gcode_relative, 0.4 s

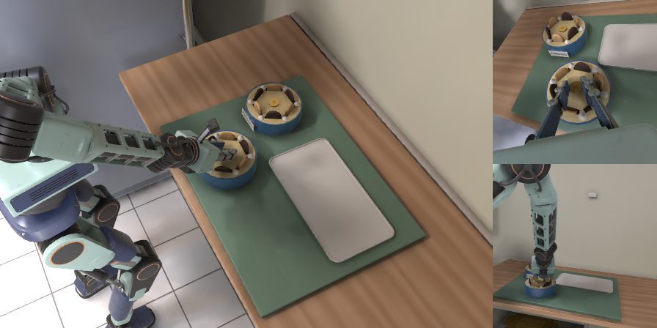R 380 -232 92, 68 18 -71, 26 -97 0, 29. Camera -89 -897 1180, 36 45 -82, 79 -62 1

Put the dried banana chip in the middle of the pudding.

G91 G1 X-0.1 Y0.1 Z-0.9 A0.0 B0.0 C0.0 S33.2
